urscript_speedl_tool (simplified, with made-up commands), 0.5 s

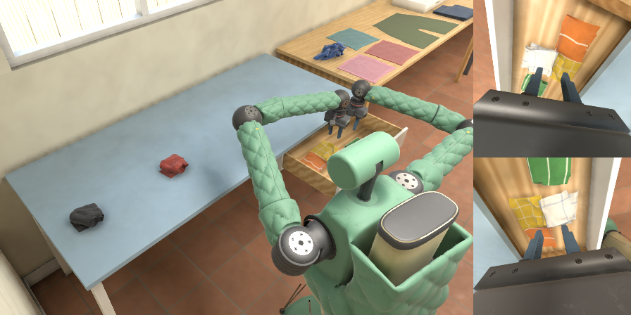R 566 1156 1557, -6 100 -5, 72 1 -70, 37. L 471 1149 1482, 6 100 6, -76 1 65, 37. Base. Camera 2031, -1 66 75, 100 1 0

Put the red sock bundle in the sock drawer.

right: speedl(in_tool([-0.017, -0.031, -0.089, -0.02, 0.13, -0.16]), a=5)
right: rq_move(152)
left: speedl(in_tool([0.146, 0.110, -0.108, -0.02, 0.12, -0.29]), a=5)
left: rq_move(152)
set_base([0.000, 0.000, 0.000])
